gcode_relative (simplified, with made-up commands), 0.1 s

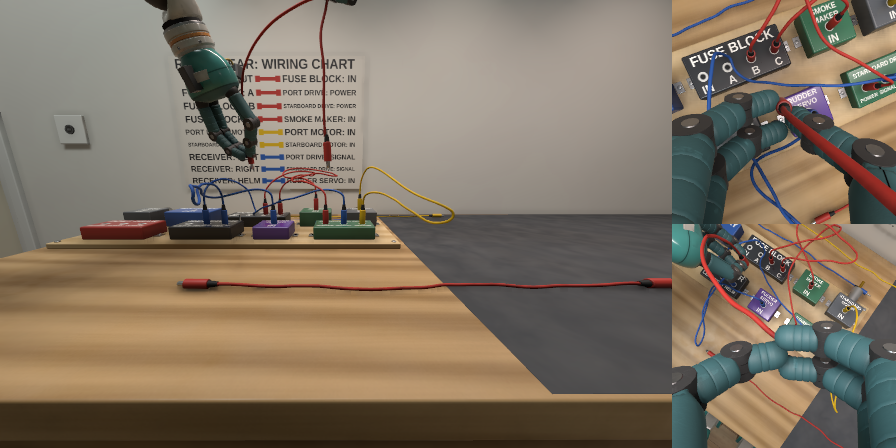R 548 12 351, 41 31 -86, 61 -79 1, 0, tips 0 -7 129, 12 3 130, -12 3 131. L 621 166 167, 33 -28 -90, -43 -90 12, 0, tips 0 9 145, 12 -11 147, -12 -4 145. Base. Head 0 13. Camera 190 0 124, 98 0 -22, 0 -100 0

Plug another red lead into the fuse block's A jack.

T1 G91 G1 X-1.7 Y11.9 Z-11.4 A1.5 B0.8 C-2.5 S0.0
T2 G91 G1 X10.1 Y9.6 Z-4.4 A0.8 B0.5 C-0.7 S0.0
